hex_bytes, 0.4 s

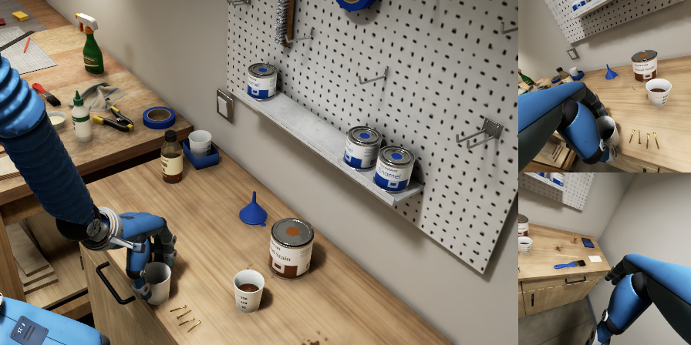R -232 792 471, 0 100 0, 99 0 -13, 154, tips 26 -17 196, 37 167 199, 7 168 200, -22 168 194. L -192 1018 933, 16 99 -5, -30 0 -95, 79, tips 27 -23 198, 37 -127 200, 7 -128 200, -22 -128 194. Camera 1096, 3 60 80, 100 -5 0

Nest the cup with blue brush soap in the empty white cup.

8068048028008008000008008008008008008008008008008008008008027F681D80080080089E8017C78007FF82E80180182080080186C801
